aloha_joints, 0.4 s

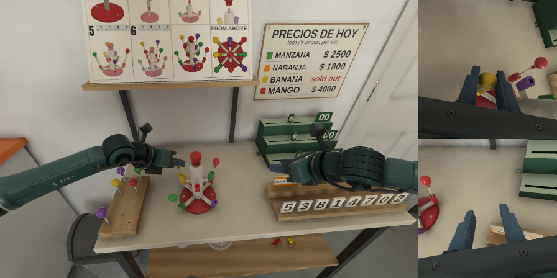R joints 89 79 -101 130 -135 40 50, 474 -246 136, 71 29 -64, 38 -93 0, 37. L joints 67 42 -76 102 -115 45 40, 550 60 98, 47 -56 -68, -46 -81 35, 24. Torso joints 373. Base. Head -5 35. Camera 117 -7 497, 81 -7 -58, -8 -100 0
[1.164, 0.729, -1.322, 1.782, -2.012, 0.793, 0.691, 0.22, 1.545, 1.372, -1.769, 2.276, -2.363, 0.704, 0.874, 0.33, 0.373, 0.000, 0.000, 0.000, -0.083, 0.614]

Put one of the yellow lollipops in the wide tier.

[1.150, 0.730, -1.322, 1.775, -2.010, 0.774, 0.684, 0.18, 1.545, 1.372, -1.769, 2.276, -2.363, 0.704, 0.874, 0.33, 0.373, 0.000, 0.000, 0.000, -0.082, 0.614]
